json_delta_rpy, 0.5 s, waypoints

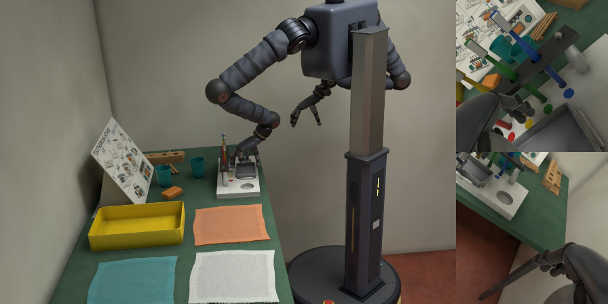R 249 -60 141, 0 0 -100, 71 70 0, 96, tips 15 -12 123, 21 106 124, 4 106 125, -13 107 122, -28 104 102. L 263 314 63, -1 8 -100, -66 -75 -6, 88, tips 15 5 124, 24 -99 125, 6 -98 125, -10 -41 64, -21 -40 57. Base. Camera -1152 1571 906, 71 -59 -38, -66 -75 -7

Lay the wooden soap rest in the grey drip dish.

{"right": {"position": {"x": 0.1, "y": 0.1, "z": 0.2}}, "left": {"position": {"x": 116.7, "y": -114.6, "z": 24.3}, "rotation": {"roll": -4.9, "pitch": -0.7, "yaw": 1.5}, "thumb": {"thumb_x": 0.0, "thumb_y": -0.2, "thumb_z": 0.2}, "index": {"index_x": -0.1, "index_y": 0.1, "index_z": 0.0}, "middle": {"middle_x": 0.0, "middle_y": -0.8, "middle_z": 0.0}, "ring": {"ring_x": 0.0, "ring_y": 0.5, "ring_z": 2.4}, "little": {"little_x": -0.1, "little_y": 0.0, "little_z": 1.5}}, "base": {"forward": 0.1, "left": 0.0, "turn_left": 0.0}}
